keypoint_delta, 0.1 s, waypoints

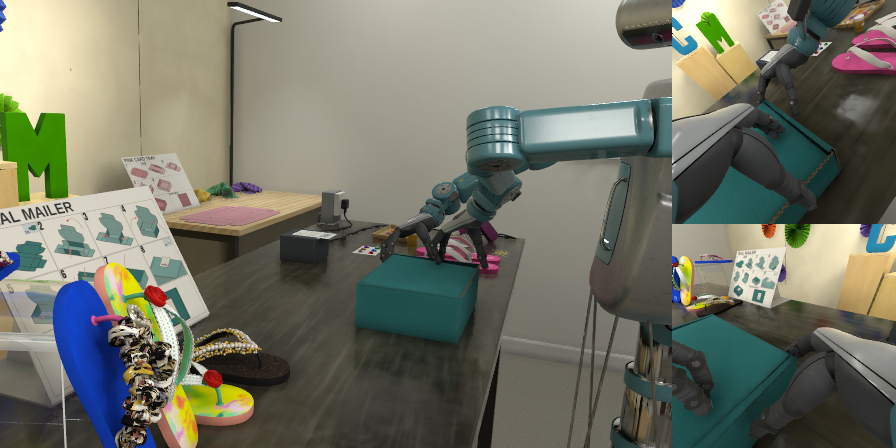R 197 352 1422, 0 74 -67, -100 0 1, 96, tips 15 -12 123, 21 100 126, 4 106 125. L 302 326 1327, 17 97 15, 81 -5 -58, 93, tips 15 8 124, 21 -101 125, 4 -100 125. Base. Camera 1337, 1 19 98, 100 -4 0

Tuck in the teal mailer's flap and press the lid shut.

R500501499501501500501501500t500500501i499492501m500499500 L501502500500499499501500500t500499500i500500500m499499501 B501501500
